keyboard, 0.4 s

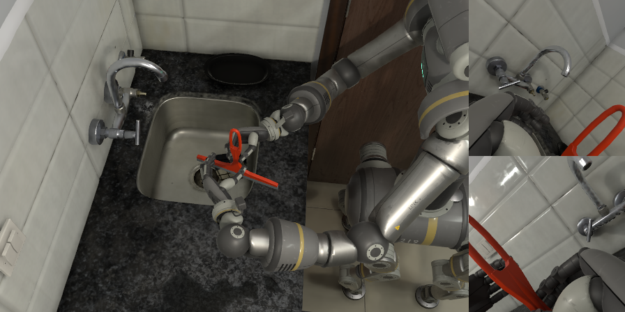R 0 997 680, -36 11 -93, -93 -11 34, 9, tips 13 25 104, 18 47 106, 4 47 105, -10 48 102, -23 42 92. L -20 944 626, 41 8 91, 91 0 -42, 69, tips 13 2 105, 18 -79 105, 3 -80 105, -10 -80 102, -23 -80 90. Camera 1978, 0 82 57, 100 0 0

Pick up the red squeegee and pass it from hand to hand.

R> x9 L> d15 f1 w28 q2 x15 thumb 0 -4 0 index 0 7 0 middle 0 6 0 ring 0 6 0 little 0 6 1
